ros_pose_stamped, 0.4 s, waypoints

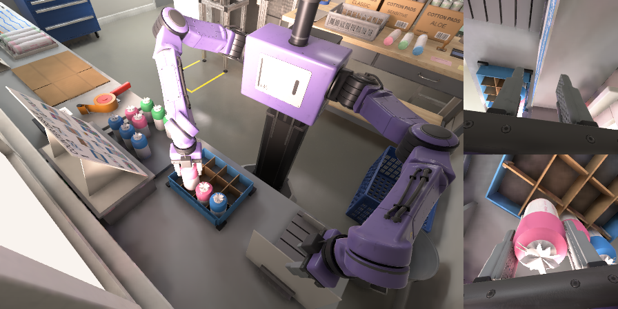R 532 -95 162, -1 -1 -100, -66 75 0, 60. L 610 328 271, -2 -33 -95, 100 -6 0, 45. Base. Camera 829 268 808, -53 -35 -77, -59 81 5
right_pose: {position: {x: 0.5322, y: -0.0946, z: 0.1616}, orientation: {x: 0.351, y: -0.936, z: 0.001, w: 0.003}}
right_gripper: {position: 0.0604}
left_pose: {position: {x: 0.6101, y: 0.3283, z: 0.2713}, orientation: {x: 0.718, y: 0.676, z: -0.121, w: 0.112}}
left_gripper: {position: 0.0448}
base: {forward: 0.0000, left: 0.0000, turn_left: 0.000}

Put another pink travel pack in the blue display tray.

right_pose: {position: {x: 0.5326, y: -0.0944, z: 0.0969}, orientation: {x: 0.355, y: -0.935, z: 0.000, w: 0.000}}
right_gripper: {position: 0.0555}
left_pose: {position: {x: 0.6101, y: 0.3285, z: 0.2712}, orientation: {x: 0.718, y: 0.676, z: -0.121, w: 0.113}}
